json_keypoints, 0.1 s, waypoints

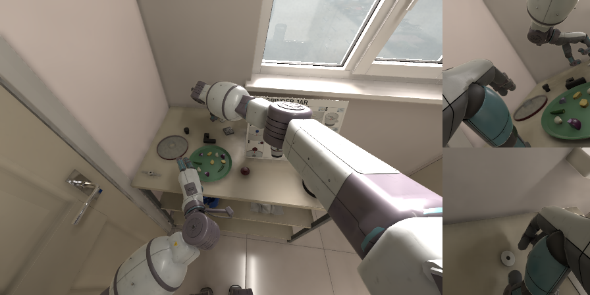R 897 -60 854, 0 -1 -100, 46 -89 1, 25, tips 24 26 133, 25 90 135, 8 54 93. L 476 97 919, 60 22 -77, -72 -26 -64, 119, tips 21 14 152, 30 -130 154, 6 -130 154. Base. Camera 141 -6 1512, 63 -5 -78, -7 -100 0
{"right": {"points": [897.0, -58.8, 973.5, 886.2, -39.9, 853.4, 907.1, -80.2, 853.7], "thumb": [24.0, 26.3, 132.8], "index": [25.0, 90.0, 135.3], "middle": [8.3, 54.3, 92.8]}, "left": {"points": [403.0, 71.5, 1011.4, 425.3, 79.6, 874.8, 525.7, 115.4, 963.9], "thumb": [21.4, 13.6, 151.9], "index": [29.9, -129.7, 153.6], "middle": [5.8, -130.2, 154.5]}, "base": [0.0, 0.0, 0.000]}

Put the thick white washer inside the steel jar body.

{"right": {"points": [912.0, -68.3, 948.0, 901.2, -50.0, 827.8, 922.4, -90.0, 828.3], "thumb": [24.2, 25.4, 132.9], "index": [24.9, 89.2, 134.8], "middle": [7.6, 54.3, 93.0]}, "left": {"points": [403.5, 72.2, 1011.4, 425.1, 79.6, 874.6, 526.1, 115.3, 963.2], "thumb": [21.4, 13.5, 151.9], "index": [30.0, -129.6, 153.6], "middle": [5.8, -130.1, 154.5]}, "base": [-0.2, 0.4, 0.000]}
